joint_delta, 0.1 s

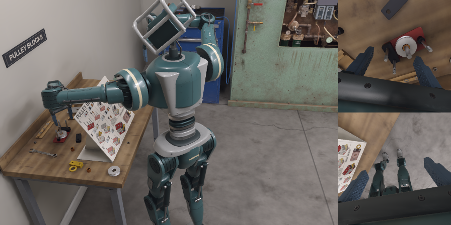R joints 114 38 -91 108 -68 97 -108, 396 -128 350, 0 0 -100, 0 -100 0, 110. L joints 89 63 -107 82 -88 72 29, 486 427 100, 0 1 -100, -19 98 0, 80. Torso joints 493. Base. Camera -981 703 1042, 69 -46 -56, -57 -82 -4

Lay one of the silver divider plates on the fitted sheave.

L496494506504500504669500 B500500500
